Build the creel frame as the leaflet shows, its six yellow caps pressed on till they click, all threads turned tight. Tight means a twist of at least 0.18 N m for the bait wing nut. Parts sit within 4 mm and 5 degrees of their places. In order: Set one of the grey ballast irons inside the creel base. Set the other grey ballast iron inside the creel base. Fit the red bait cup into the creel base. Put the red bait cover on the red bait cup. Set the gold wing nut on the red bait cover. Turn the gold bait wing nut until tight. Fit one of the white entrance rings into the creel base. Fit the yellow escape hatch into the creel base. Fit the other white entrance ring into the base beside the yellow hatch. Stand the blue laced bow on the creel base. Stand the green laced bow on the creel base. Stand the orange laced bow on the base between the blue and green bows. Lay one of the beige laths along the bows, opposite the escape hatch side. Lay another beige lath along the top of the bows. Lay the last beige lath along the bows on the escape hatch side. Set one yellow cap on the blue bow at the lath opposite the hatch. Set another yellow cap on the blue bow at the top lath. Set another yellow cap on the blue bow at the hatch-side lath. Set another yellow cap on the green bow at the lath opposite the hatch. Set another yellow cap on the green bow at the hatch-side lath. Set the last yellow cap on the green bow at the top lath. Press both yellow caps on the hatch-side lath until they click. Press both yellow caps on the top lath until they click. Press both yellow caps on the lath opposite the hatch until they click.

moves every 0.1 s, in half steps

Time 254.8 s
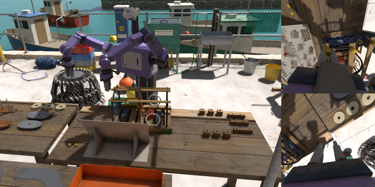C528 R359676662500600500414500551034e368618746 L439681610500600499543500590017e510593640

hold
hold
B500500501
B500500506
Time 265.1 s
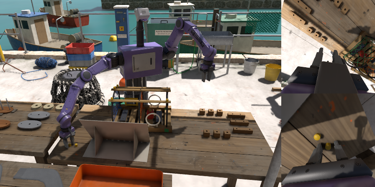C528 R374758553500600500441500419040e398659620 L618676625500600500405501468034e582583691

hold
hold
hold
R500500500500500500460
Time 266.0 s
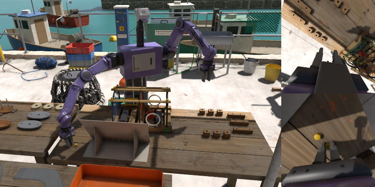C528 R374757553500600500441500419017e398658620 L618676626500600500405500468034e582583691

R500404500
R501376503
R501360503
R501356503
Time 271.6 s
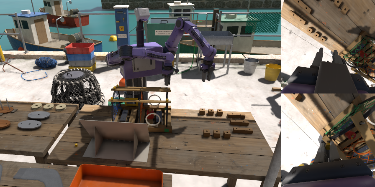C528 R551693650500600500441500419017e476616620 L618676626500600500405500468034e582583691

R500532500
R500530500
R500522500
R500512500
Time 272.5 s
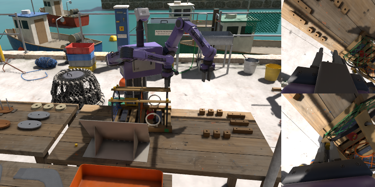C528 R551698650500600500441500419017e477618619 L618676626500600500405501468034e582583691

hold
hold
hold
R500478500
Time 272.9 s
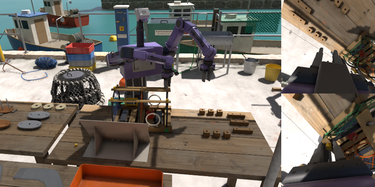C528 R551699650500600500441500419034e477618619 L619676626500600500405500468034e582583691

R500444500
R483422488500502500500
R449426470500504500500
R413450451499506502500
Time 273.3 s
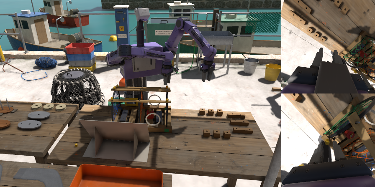C528 R549689649500600500441500420034e472613619 L619676626500600500405500468034e582583691

R387474436500510500500
R375490427501512503500
R370498423502512501500
R371500426501512503500
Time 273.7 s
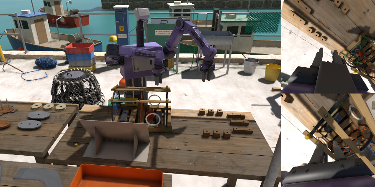C528 R530686637500600500436500423034e451611614 L618676625500600500405500468034e582583691

R371500426499512502500
R371500426499512502500
R369500425499512502500
R369502425499512502500
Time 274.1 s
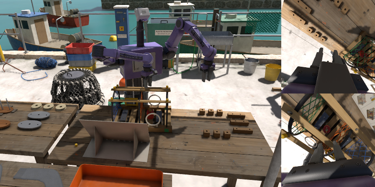C528 R509685625501600500431500428034e427613614 L619676626500600500405500468034e582583691

R369502425499512502500
R371502426499510502500
R371500426499510502500
R371500426499510502500
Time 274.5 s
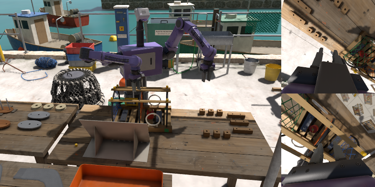C528 R488686613501600500427500432034e405618622 L618676626500600500405500468034e582583691

R371500426499512502500
R369502425499512502500
R370502423499512502500
R370502423501512503500
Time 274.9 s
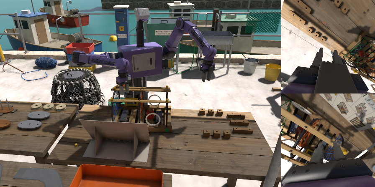C528 R467685601501600500422501437034e389627632 L618676626500600500405500468034e582583691

R372500424501512503500
R371500426499512502500
R371502426499512502500
R369502425499512504500
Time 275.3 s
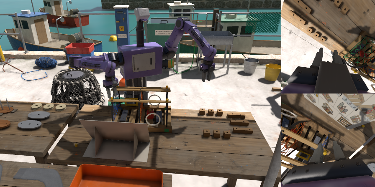C528 R446685588501600500418501442034e380638641 L618676626500600500405500468034e582583691

R368502423499512504500
R368502423499512504500
R370500423499512502500
R369500425501512503500
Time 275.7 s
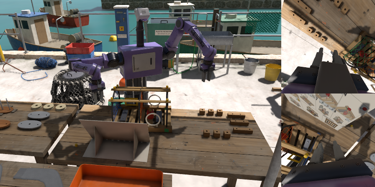C528 R425685576501600500415500448034e378644644 L618676626500600500405500468034e582583691

R369500425501512503500
R367502425499512502500
R368504423499512502500
R373518427499512502500
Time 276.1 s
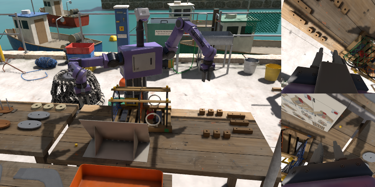C528 R405686564501600500412501453034e379642643 L618676626500600500405500468034e582583691

R381542429499510504500
R399574442499508504500
R426604456499506504500
R454628474
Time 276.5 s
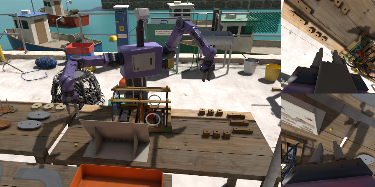C528 R388695554501600501409501458034e383638637 L618676626500600500405500468034e582583691

R477642486497502501500
R489648494
R496648499
R498648499
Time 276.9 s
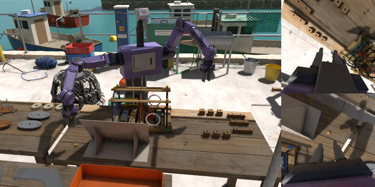C528 R385718552500600500409501459034e385641633 L618676626500600500405501468034e582583691

R498646499
R498634499
R500612500
R500580500
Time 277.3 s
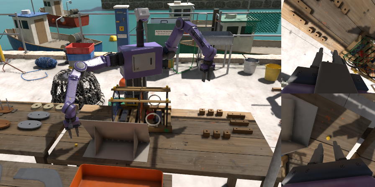C528 R385741552500600500409500459034e390647626 L618676626500600500405501468034e582583691

R500544500
hold
hold
hold
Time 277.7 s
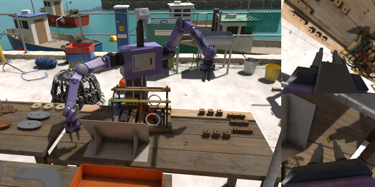C528 R385746552500600500409500459034e392649624 L618676626500600500405500468034e582583691

hold
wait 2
R500526500500500500506
R499550502
R499568502
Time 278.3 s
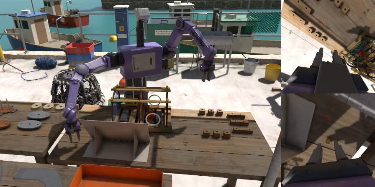C528 R385749552500600500409500459040e393651623 L618676626500600500405500468034e582583691

R499564502
R500544500
R502522501
R500506500
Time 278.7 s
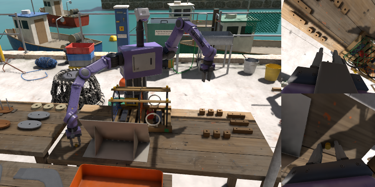C528 R385758552500600500409500459040e396656621 L618676625500600500405501468034e582583691

hold
R500500500
hold
hold
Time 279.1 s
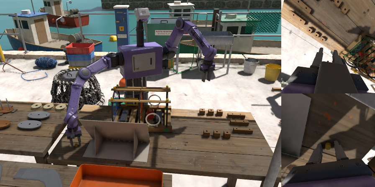C528 R385758552500600500409500459040e396656621 L618676626500600500405500468034e582583691

R500500500502500501460
hold
hold
hold
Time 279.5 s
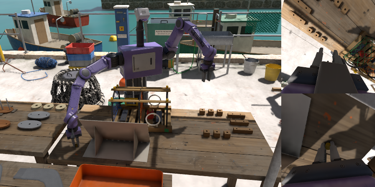C528 R385758552500600500409500459017e397656620 L618676626500600500405500468034e582583691

R500494500
R500462500
R500424500
R500388500
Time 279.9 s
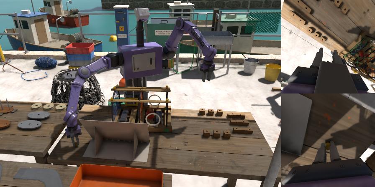C528 R385753552500600500409500459017e395653622 L618676625500600500405501468034e582583691

R501368503
R501360503
R501356503
R502356501
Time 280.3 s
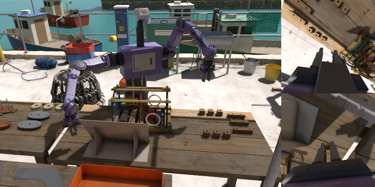C528 R385731552500600500409500459017e387644629 L618676626500600500405500468034e582583691

R502356501
R507356505
R518360508500498500500
R542372519500492500500
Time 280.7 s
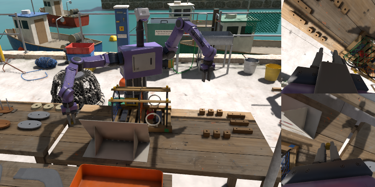C528 R386708552500600500409500459017e383639635 L618676626500600500405500468034e582583691

R568388530502488501500
R598418542502482501500
R616446551502480501500
R628470557502476501500
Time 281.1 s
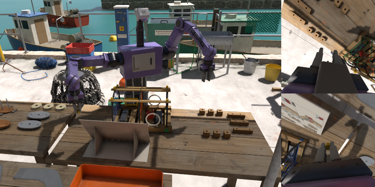C528 R399693558500600499413499451017e381639640 L618676626500600500405501468034e582583691

R632482558502476501500
R632488558503476499500
R634490559501476498500
R634488559501476498500
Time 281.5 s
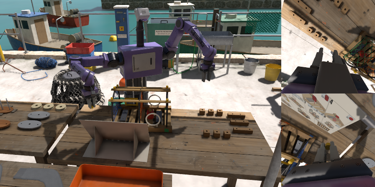C528 R420690567499600500420499440017e380638641 L618676626500600500405501468034e582583691

R634488559501474498500
R634490559503474499500
R634492559503474499500e531464464
R636490560501476498500e539458461
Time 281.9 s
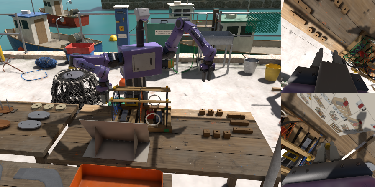C528 R442688577499600500430499429017e384632637 L618676626500600500405501468034e582583691

R636490560501476498500e547458455
R636490560501476498500e557452452
R636490560501476498500e566452449
R637492558501474498500
